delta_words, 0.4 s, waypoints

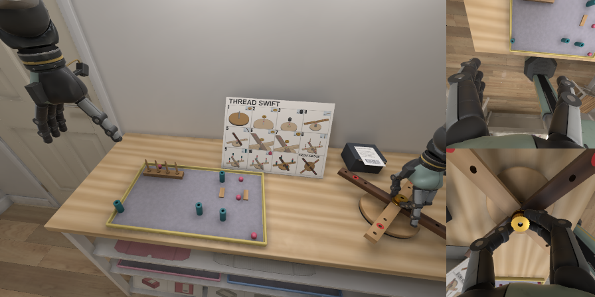R 556 518 383, -1 100 0, 1 0 -100, 21, tips 0 -20 145, 23 15 146, 0 19 147, -23 88 140. L -316 260 369, 0 100 0, 99 0 -11, 126, tips 0 76 145, 23 -74 147, 0 -74 147, -23 -74 147. Base. Camera 615, 0 64 77, 100 0 0

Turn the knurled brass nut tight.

R right 2 away 5 tipnear 1 cw 51 close 15t500510496i500494498m500490497r500494503 L right 0 tipaway 0
